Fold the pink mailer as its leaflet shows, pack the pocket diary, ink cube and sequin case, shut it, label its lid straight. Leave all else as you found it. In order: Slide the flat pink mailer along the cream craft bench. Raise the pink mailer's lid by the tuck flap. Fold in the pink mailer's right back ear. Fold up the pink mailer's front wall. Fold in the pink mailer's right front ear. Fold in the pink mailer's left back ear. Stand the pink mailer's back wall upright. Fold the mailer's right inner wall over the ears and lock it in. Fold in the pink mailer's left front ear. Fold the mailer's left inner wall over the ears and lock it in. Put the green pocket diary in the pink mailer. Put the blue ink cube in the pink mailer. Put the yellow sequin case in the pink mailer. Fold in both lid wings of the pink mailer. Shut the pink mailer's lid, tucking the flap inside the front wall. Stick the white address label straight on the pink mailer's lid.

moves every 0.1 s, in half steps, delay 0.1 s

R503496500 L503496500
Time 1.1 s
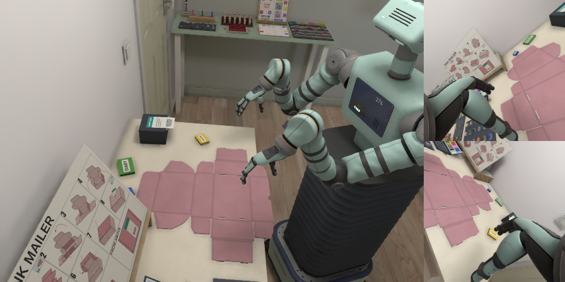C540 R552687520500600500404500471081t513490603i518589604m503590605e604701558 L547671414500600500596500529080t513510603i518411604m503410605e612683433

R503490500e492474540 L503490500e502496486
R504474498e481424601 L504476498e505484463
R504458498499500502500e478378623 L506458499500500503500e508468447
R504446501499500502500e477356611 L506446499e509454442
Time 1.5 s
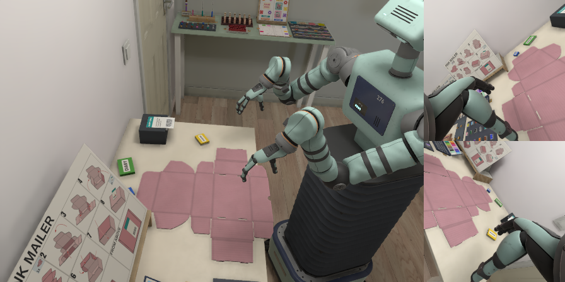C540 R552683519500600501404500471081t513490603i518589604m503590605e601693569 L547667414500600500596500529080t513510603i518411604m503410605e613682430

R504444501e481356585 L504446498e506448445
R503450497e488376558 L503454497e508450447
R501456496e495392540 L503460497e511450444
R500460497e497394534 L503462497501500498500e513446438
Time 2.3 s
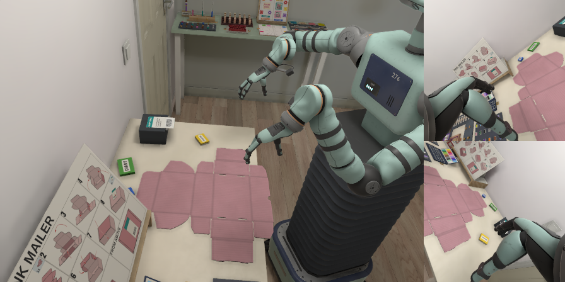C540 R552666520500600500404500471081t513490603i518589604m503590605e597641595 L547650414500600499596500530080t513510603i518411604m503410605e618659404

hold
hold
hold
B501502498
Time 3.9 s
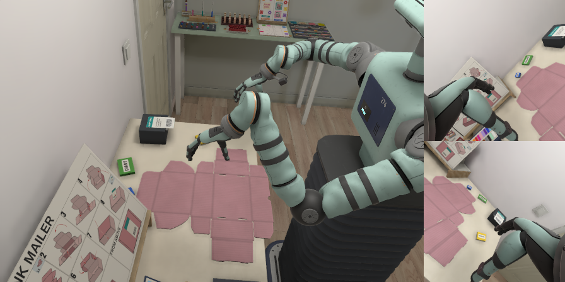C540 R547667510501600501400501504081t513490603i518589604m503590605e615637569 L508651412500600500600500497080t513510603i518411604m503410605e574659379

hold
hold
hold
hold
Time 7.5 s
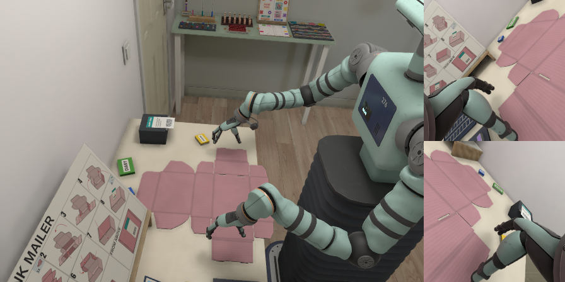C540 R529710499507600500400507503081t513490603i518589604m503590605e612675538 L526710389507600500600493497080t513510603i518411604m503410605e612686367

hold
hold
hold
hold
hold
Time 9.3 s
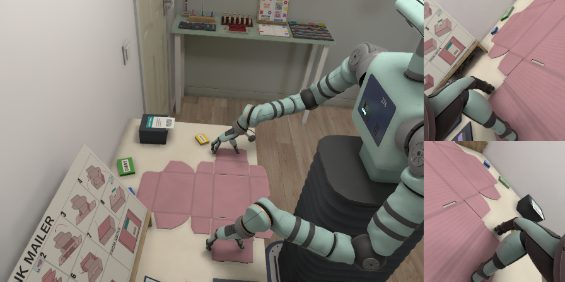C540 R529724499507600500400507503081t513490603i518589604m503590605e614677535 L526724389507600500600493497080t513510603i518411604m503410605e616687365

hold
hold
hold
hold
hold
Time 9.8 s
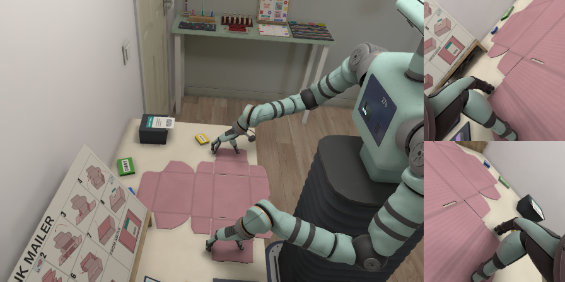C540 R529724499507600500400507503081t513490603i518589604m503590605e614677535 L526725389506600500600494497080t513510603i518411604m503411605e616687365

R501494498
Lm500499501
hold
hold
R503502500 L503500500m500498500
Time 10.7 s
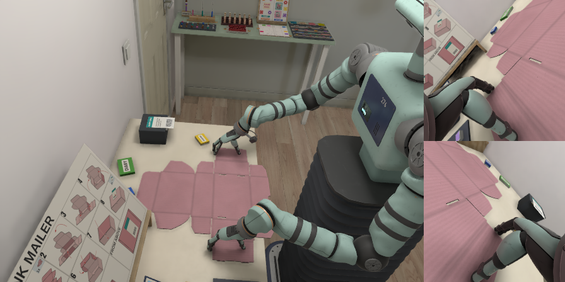C540 R532725499507600500400507503081t513490603i518589604m503590605e616678536 L528725390506600500600494497080t513510603i518411604m503408605e617687365

R548496514 L542498515501502498500m500502501
R551498514 L547498516m500503501
R552498515 L548498514
R550498515500502500500 L547498516498502499500m500503500
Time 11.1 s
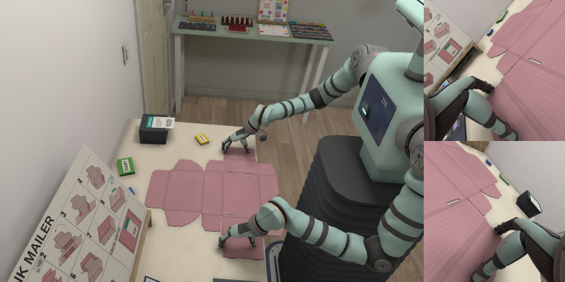C540 R543725503507600500400507504081t513490603i518589604m503590605e627678541 L538725393507600500600493496080t513510603i518410604m503409606e627689366

R547498513 L542498515
R541498511 L538500511
R534498510m500499500 L529498509
R519498505 L517498504501502498500
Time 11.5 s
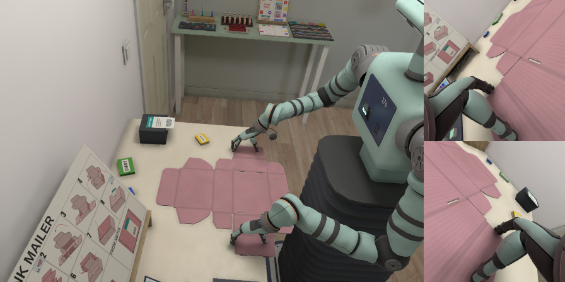C540 R552725505506600499400506505081t513490603i518589604m504590605e636677544 L546725396507600499600493495080t513510603i518410604m503410605e634690368

hold
hold
Rm500498501
R500494500 L502496501
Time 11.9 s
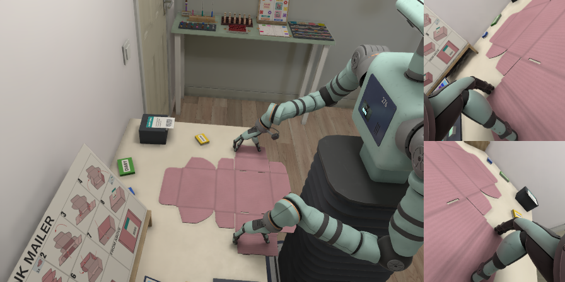C540 R553725506507600499400507505081t513490603i518589604m504590605e636677544 L547725396507600499600493494080t513510603i518411604m503411605e635690367

R493474499 L504482508500502500500e493498486
R481452497498502499500e472492508 L508468522502506501500m501500500e487496478
R467438496491502498500m500501500 L515476551502514504500m500499500e491498495
R455436491481504497500 L521492580502520504500e497502516
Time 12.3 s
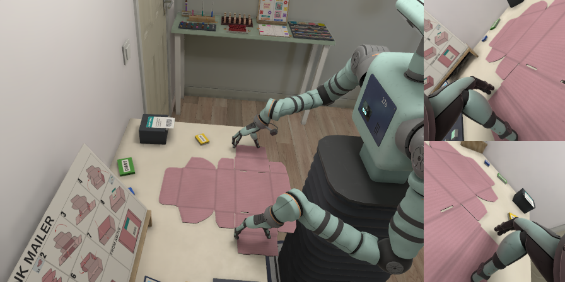C540 R550719505507600498400507506081t513490603i518589604m504588606e633676545 L548721400506600500599494491080t513510603i518411604m504411605e633690365

R450450485470506496500 L524498599502524504500e488502511
R449470480463508495500 L526498603501528506500e478500505
R447478479460508495500 L529500602502528507500e477500509
R447480479459508497500 L529498600503526505500e467498509
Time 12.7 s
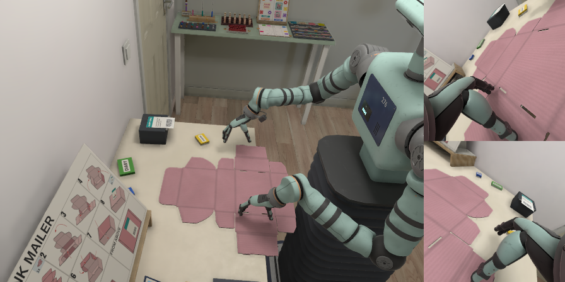C540 R538710501510596474401513508081t513490603i518589604m504589606e623674545 L553721421502600499596498472080t513510603i518411604m503410605e631690367

R448480478457508495500 L527498593503524503500e460496511
R450480476458508494500 L523500582503522503500e454494506
R450482476460510495500 L515508554503516503500e466494500
R450484476460510495500 L508516525502508501500e483496499
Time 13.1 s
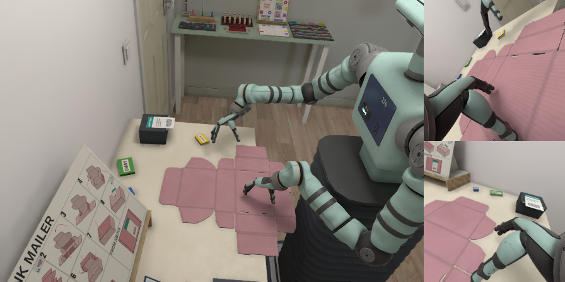C540 R526706495512582445402520509081t513490603i518589604m504589606e615674541 L558722440499600500590501456080t513510603i518411604m503410605e623689370

R450482476459508497500 L505520509
R450482476459508497500 L503520500502502504500
R450482476460510495500 L504512498503500515500
R449484473460510495500 L507506498502500525500
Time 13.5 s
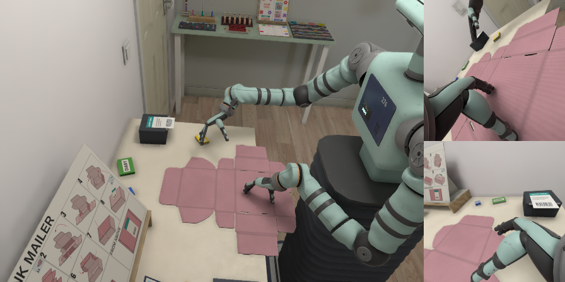C540 R515702490510560421404527508081t513490603i518589604m504589606e606674535 L559726443495600501589505454080t513511603i518411604m503410605e621689369

R448484475460508495500 L508504496500500531500
R450486476461508494500 L508504496500500534500
R458488478467508496500 L507504498502500535500
R469488482474508497500 L505504497502500535500m501500500
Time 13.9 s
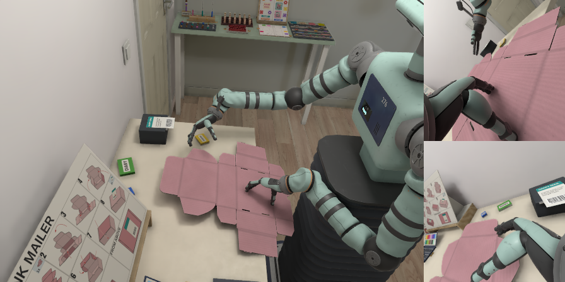C540 R503698484507533406406533504081t513490603i518589604m504589606e596672526 L559726443472596502585526455080t512511603i518411604m503410605e627689367

R483492489486504498500 L507504495502500535500t501498501
R496496492 L508502496501500533500e520500491
R499496476 L504502498502500520500m500501501e508500494
R500494453
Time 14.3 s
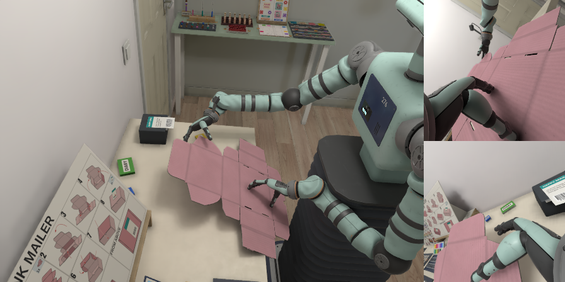C540 R500697481506524403406534503081t513490603i518589604m504589606e592670522 L560725443450587503577546455080t513511603i518411604m504409605e633690365

R504486446 L500502497499500502500
R506478453 L498502496498500499500t501497501m500501500
R512470471 L497502497499500489500
R517466489 L494502498500500479500
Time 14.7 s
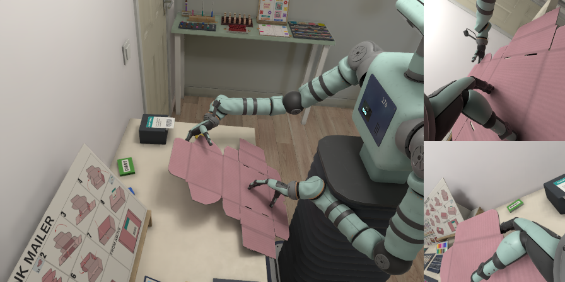C540 R500694471505524403406534503081t513490603i518589604m504589606e593672519 L560726443451587503577545455080t513511603i518411604m504409605e633690365

R521468497 L491502498499500473500m500503501
R518472497 L491502498499500470500m500503501
R517478498 L491504498499500470500
R517484498 L493506499499500470500m500504501
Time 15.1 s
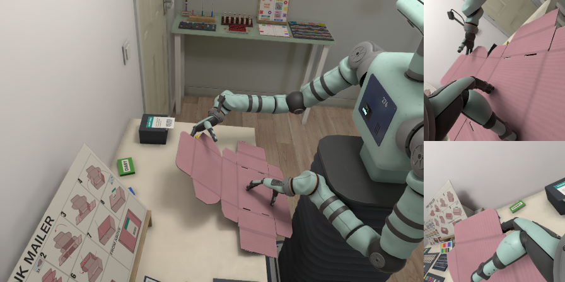C540 R504688470505525403406534504081t513490603i517590604m504589606e596674522 L560725443468595502584529454080t513510603i518411604m503409605e630690366

R517486498 L494506498497500469500
R517488498 L494508498497500469500
R518492500 L494508498497500469500
R521492500e517510501 L495508496499500470500m501505502e473498514
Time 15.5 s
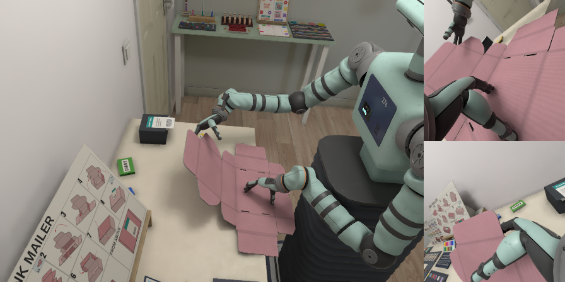C540 R508686470505524403406534504081t513490603i517590604m504589606e600675524 L559726443489599502588511454080t513511603i518411604m503409604e625690368

R526484501505490507500i501499500 L498508499498500480500e480498509
R531474503510482516500 L501508498m501505502
R543464505515474523500
R552458507518466525500
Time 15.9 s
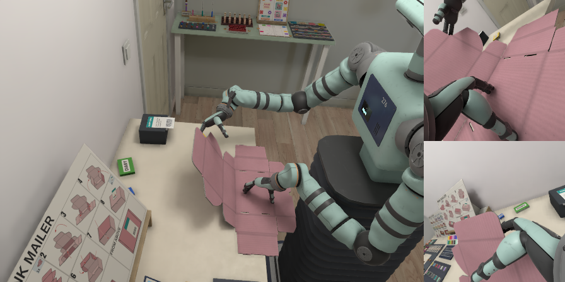C540 R514683471512530405404527497081t513490603i517589604m504589606e603676526 L558726443498600501589502454080t513511603i518411604m503409605e621689370

R556460508519464527500i501500501 Lm501505502
R559462508519464527500 Lm502506502
R562464507519464527500
R565468507519464527500 Lt500498500
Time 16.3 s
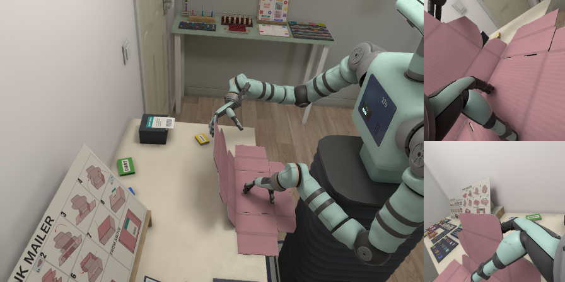C540 R527675473527548416404510474081t513490603i518589604m504589606e605673534 L558726443498600501589502454080t513511603i518411604m503409605e621689370

R563474506519464527500e511486527
R563478506519462527500e509488523
R563486506519462527500i501502499 Lm502506503
R563492506519464527500 Lt500497501m502507503
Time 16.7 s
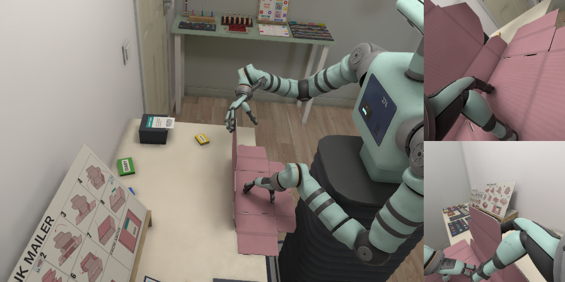C540 R541671475536566434414496449081t513490603i518587605m504590606e608670541 L558726443498600501589503454080t513510603i518411604m503409605e621689370

R566498505518464525500
R569504505519464524500i501503499 Lt500497501
R573512503521466525500e527500517 Lt500496501
R574520502518466525500i500503499e535508511
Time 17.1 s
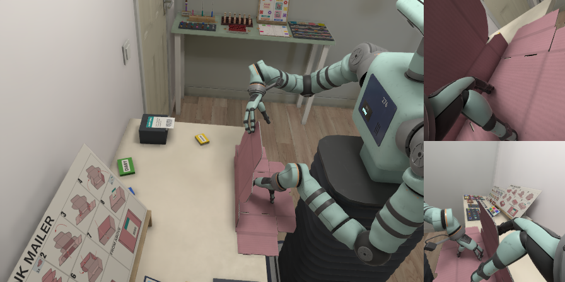C540 R556672477536582455432490428081t513490603i519588605m504590606e612668547 L558726443497600501589503454080t513510603i518411604m503410606e622689370

R566522503516470521500i500502499e534506510
R547516500511478515500 Lt500496500m502508501
R508500499502494501500
R467486499492512488500i500501500 Lt500497500
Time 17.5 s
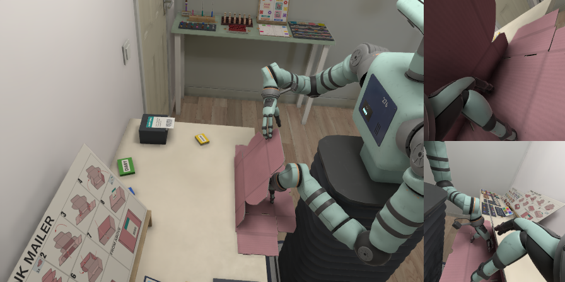C540 R568676477531590470448489415081t513490603i518589604m504590606e619670549 L559726443498600501589503454080t513508603i518411604m503409605e622689370

R439476498485526480500
R426474498484532476500e462496484 Lt500498500
R420480496482534475500i499500500e460500477 Lm502509502
R417488493481534473500e462502474
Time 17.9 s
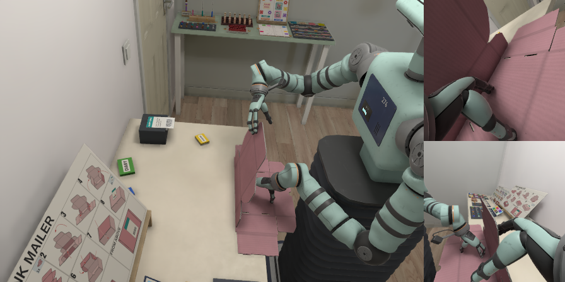C540 R555672477537581454431491428081t513490603i518591604m504590606e613668547 L558726443498600501589502454080t513508603i518411604m503410605e621689370

R416498495481536473500i499499500e466506469
R416506495482536475500i500498501
R420516493481536476500
R423524493481536476500 Lm502509502
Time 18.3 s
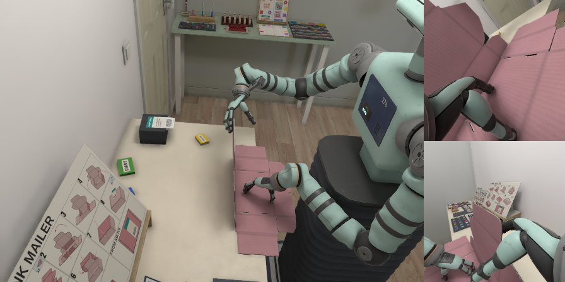C540 R536672475537565434414497449081t513490603i517590604m504590606e605669541 L558726443498600501589502454080t513508603i518411604m503410605e621689370

R425530492482536475500
R428536492482536475500
R433542493482534477500
R440542494484530479500 Lm502509502
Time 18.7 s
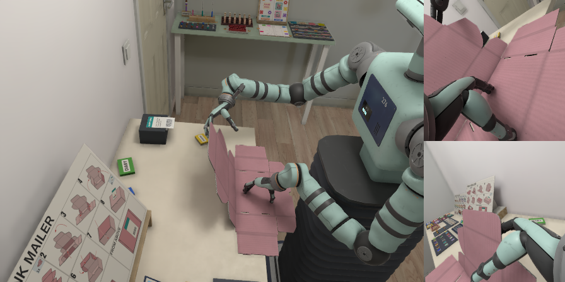C540 R520679473529548417405510472081t513490603i518589604m504590606e600671533 L558726443498600501589502454080t513508603i518411604m503410605e621689370

R450540495487528481500
R461534494490524484500
R478520495495514491500 Lt500498500m502510502
hold
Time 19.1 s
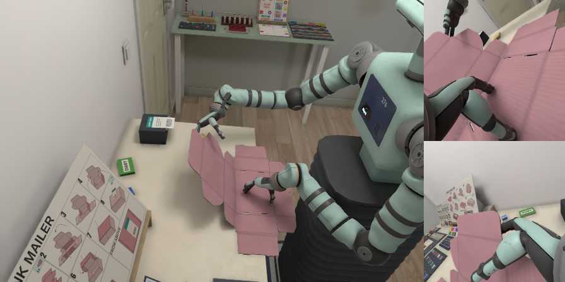C540 R509687472520536409403521487081t513490603i518589604m504590606e596672526 L558726443498600501589502454080t513508603i518411604m504410605e621689370

hold
hold
hold
hold
hold
Lt501499500
hold
Lm501510502
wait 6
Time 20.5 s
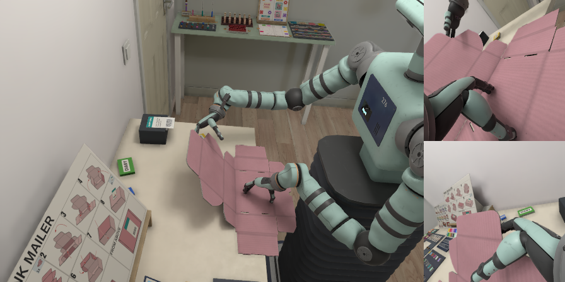C540 R509687472519536409403521488081t513490603i518589604m504590606e596672525 L558726443498600501589502454080t513507602i518411604m503410605e621689370

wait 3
Lm501511502
hold
hold
R500500516
R497504541
R497508560506496505500e500492513 L503496497
R502512569514492512500 L503476497498504496500
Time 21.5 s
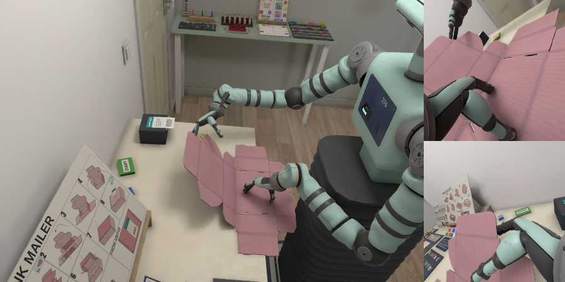C540 R508688478519537409403521488081t513490603i518589604m504590606e596671527 L558726443498600501589502454080t514507602i518411604m504411605e621689370

R510512560526486519500 L498470496498520499500t499503501
R517512545536480525500 L491480495499542502500t499504501m500495499
R520512535542478530500 L485492493499560502500m499491498
R520512529544478532500 L482498490497570503500m499491498
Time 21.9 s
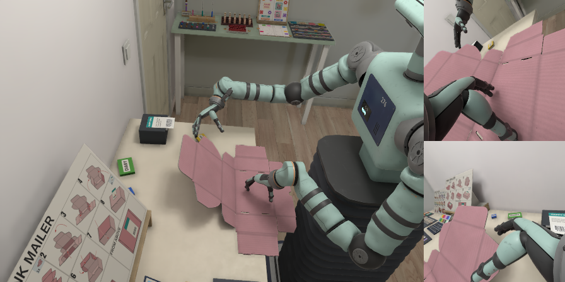C540 R511692491521559422402508480081t513490603i518589604m504590606e596669532 L557721442498600500576502435080t513510603i518411604m504418607e616687366

R520514529542478530500 L482500490499572504500
R520514532542476530500 L482500490499572504500
R523514532542476530500 L482498490499568504500m500499500
R524512533542478530500 L484498492500564503500
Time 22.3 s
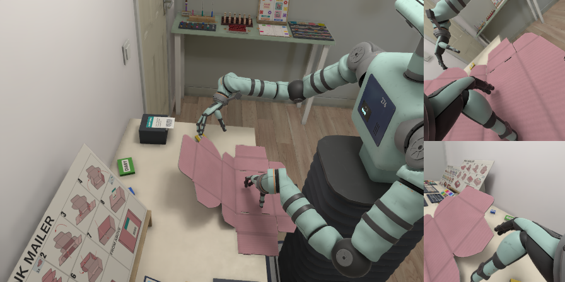C540 R514697499516585449407495463081t513490603i518589604m504590606e600669537 L553722441494600500532502405080t513510603i518411604m503411605e598676355

R524514531541478529500 L487504494500548503500
R524516531541476529500 L493512496502528501500
R525522529540474531500 L500520497500512500500
R528530526537472528500 L501524498
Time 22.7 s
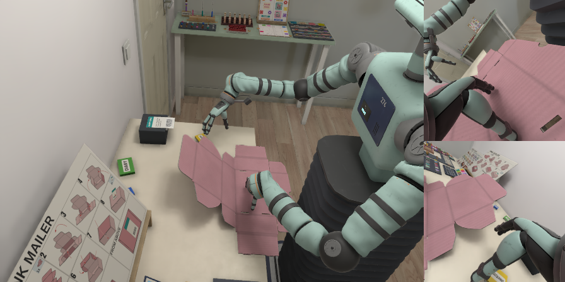C540 R519702507500598480417489445081t513490603i518589604m504590606e607670541 L550724440493600502502502400080t513510603i518411604m503410605e588668354

R533550517527464520500 L501518498
R539574504517452511500e519516490
R533578483509448502500
R522562461504450495500 Lm500500501
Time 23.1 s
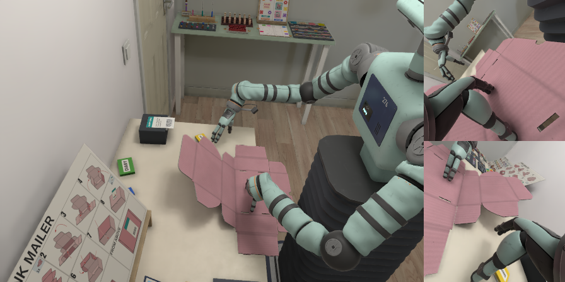C540 R526715510490599496440491420081t513490603i518589604m504590606e614673541 L550726440493600503502503400080t512511603i518411604m503411604e588669355

R526540457502456486500
R541524469498462475500
R555510484498464475500 Lm500499502
R566496493498460480500
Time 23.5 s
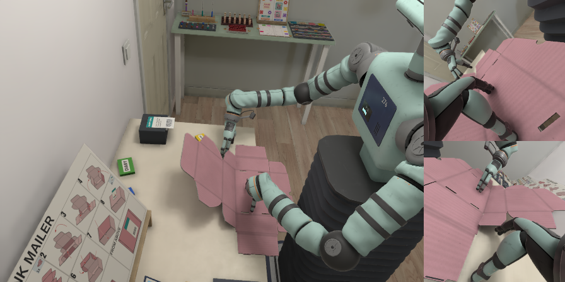C540 R534723502504600494467496406081t513490603i516589604m504590606e608673538 L550726440493600503502503400080t513511603i518411604m504411604e588669355

R562484482498460496500i503500500
R549474463498466512500 Lt500498501m499499501
R534474447499478520500
R518482434501490524500i500502499m500500499e528526482
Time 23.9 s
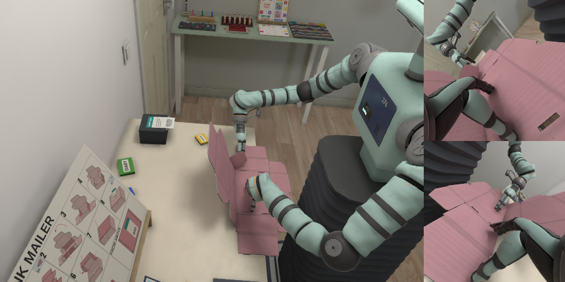C540 R546720497504600495494495400081t513490603i518587605m503589606e611672541 L550726440493600503502504400080t513511603i518411604m504411605e588669354

R502494432500498521500m500501499e518530469
R490504437500500518500e506526461 Lm499498501
R483512449500500516500
R480518462
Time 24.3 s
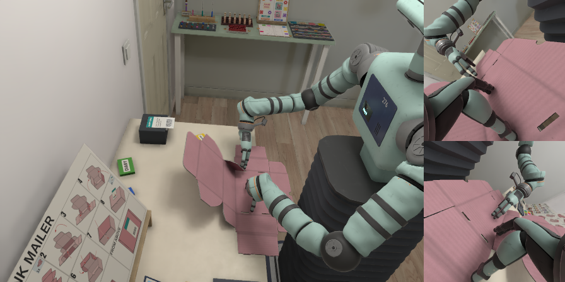C540 R545720483489599495497495400081t513490603i518586605m503588605e615678535 L550726440493600503502503400080t513511603i518411604m503410606e588669354

R484514479500500503500m500503500
R491504495 Lm500499500
R499498504
R501498506
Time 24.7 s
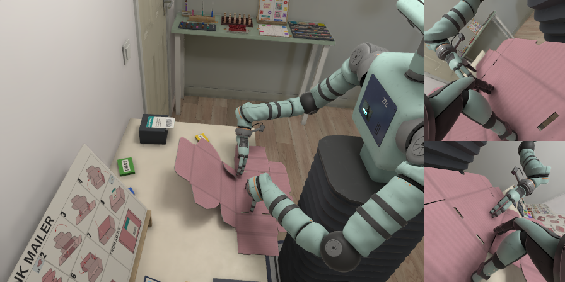C540 R542722479486599496497495400081t513490603i518586605m504590605e613679531 L550726440493600503502503400080t513511603i518411604m504410606e588669354

R501498506
R501498506
R499498504m500499500
R499498504
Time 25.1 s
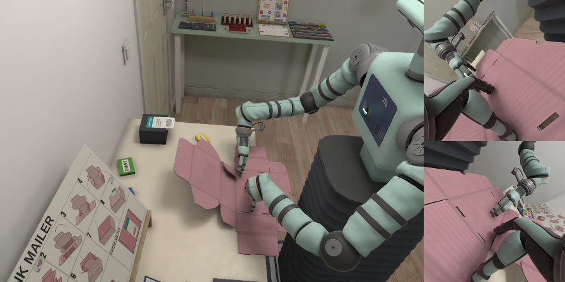C540 R543722480486599495497495400081t513490603i518586605m504591605e613679531 L550726440493600503502503400080t513511603i518411604m504410605e588669354

R507492514500500497500m500498500 Lm499499500
R518482528499500492500
R521480546499500486500
R517486564500500479500
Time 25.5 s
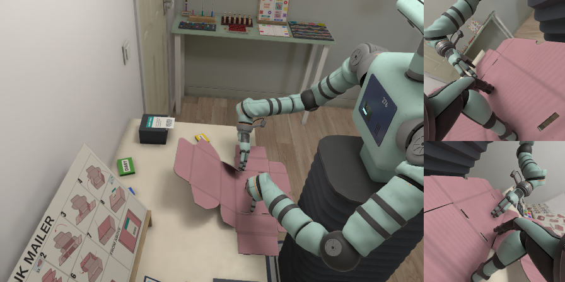C540 R546719486492600495497495400081t513490603i518586605m504590605e614677537 L550726440493600503502503400080t513511603i518411604m503410605e588669355

R531492560500500487500 Lt501498501
R558496540502500504500 Lm499499501
R582500514502500520500i500503499e607518519 Lm499498501
R595500493500502531500e633526499
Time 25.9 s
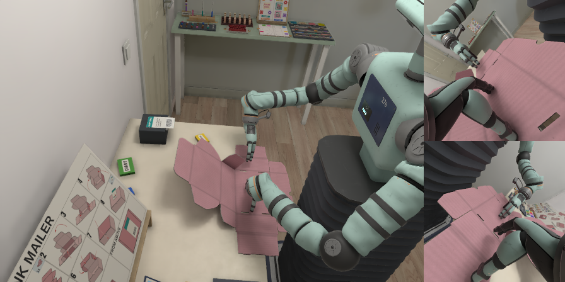C540 R555719495493600496497495400081t513490603i518586605m504590605e621675543 L550726440493600503502503400080t513511603i518411604m504411605e588669354

R596502473500502537500e647526477 Lt500497501m499498501
R591506456502504541500e652524450
R586508447502506544500e658516426 L501512498
R584508443501508545500
